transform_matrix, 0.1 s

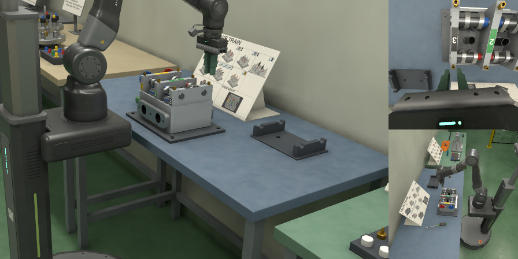R 482 -125 222, 0 0 -100, -10 99 0, 17. Base. Camera -647 -1530 695, 57 74 -36, 81 -59 5
matrix: -0.995 -0.103 -0.002 0.482 -0.103 0.995 0.004 -0.125 0.002 0.004 -1.000 0.222; gripper: 0.017
base: 0.000 0.000 0.000

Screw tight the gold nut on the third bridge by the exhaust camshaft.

matrix: -0.969 -0.249 -0.004 0.482 -0.249 0.969 0.004 -0.124 0.003 0.004 -1.000 0.267; gripper: 0.050
